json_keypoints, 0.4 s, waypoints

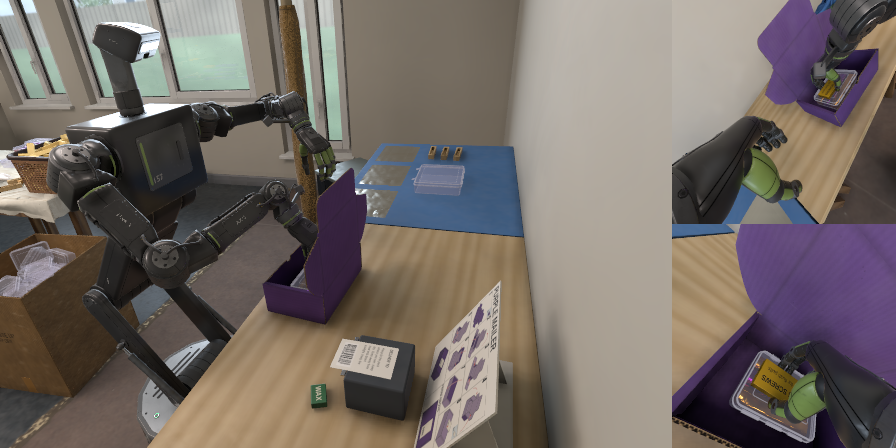R 524 23 65, 0 0 -100, 100 1 0, 42, tips 16 18 124, 24 76 125, 6 75 125, -10 43 56, -22 42 51. L 401 272 217, 0 0 -100, -91 42 0, 60, tips 15 -9 124, 21 -84 125, 4 -84 125, -12 -85 122, -27 -87 109. Base. Camera 971 -784 658, -39 80 -46, 91 40 -8
{"right": {"points": [524.7, 22.8, 184.9, 493.3, 22.8, 65.0, 555.3, 23.3, 64.8], "thumb": [15.6, 18.4, 124.5], "index": [24.2, 75.6, 125.4], "middle": [6.5, 75.2, 125.4], "ring": [-9.9, 43.1, 56.2], "little": [-22.0, 42.2, 50.9]}, "left": {"points": [400.9, 272.0, 336.8, 365.2, 288.4, 216.6, 437.7, 255.1, 217.0], "thumb": [15.1, -9.5, 124.3], "index": [21.0, -84.4, 125.1], "middle": [4.3, -84.2, 125.3], "ring": [-12.2, -85.3, 121.9], "little": [-27.0, -86.9, 109.0]}, "base": [0.0, 0.0, 0.000]}

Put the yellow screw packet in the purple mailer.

{"right": {"points": [524.9, 22.7, 184.9, 485.2, 22.6, 65.1, 563.7, 23.2, 64.8], "thumb": [15.4, 10.4, 124.4], "index": [23.8, 82.5, 125.4], "middle": [6.4, 84.9, 125.4], "ring": [-9.9, 41.4, 61.0], "little": [-21.9, 40.9, 54.6]}, "left": {"points": [400.9, 272.1, 336.7, 365.3, 288.5, 216.5, 437.7, 255.3, 216.9], "thumb": [15.1, -9.7, 124.3], "index": [21.0, -84.1, 125.1], "middle": [4.3, -83.9, 125.2], "ring": [-12.3, -86.0, 121.9], "little": [-27.1, -86.7, 108.9]}, "base": [-0.1, 0.0, 0.000]}
